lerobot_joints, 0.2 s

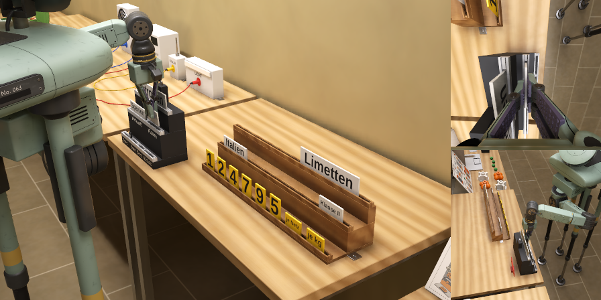R joints -81 107 68 116 66 99 73, 608 122 959, 5 -2 -100, -92 40 -5, 3. Torso joints 586. Base. Camera -468 -918 1523, 73 53 -43, 57 -82 -4
{"j1.pos": -81.0, "j2.pos": 106.6, "j3.pos": 68.1, "j4.pos": 116.2, "j5.pos": 65.9, "j6.pos": 98.6, "j7.pos": 72.8, "grip.pos": 2, "t1.pos": 586.2, "forward.pos": 0.0, "left.pos": 0.0, "turn_left.pos": 0.0}

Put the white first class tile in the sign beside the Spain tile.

{"j1.pos": -81.0, "j2.pos": 105.7, "j3.pos": 69.2, "j4.pos": 116.8, "j5.pos": 66.7, "j6.pos": 97.9, "j7.pos": 72.7, "grip.pos": 0, "t1.pos": 586.2, "forward.pos": -0.2, "left.pos": 0.0, "turn_left.pos": 0.0}
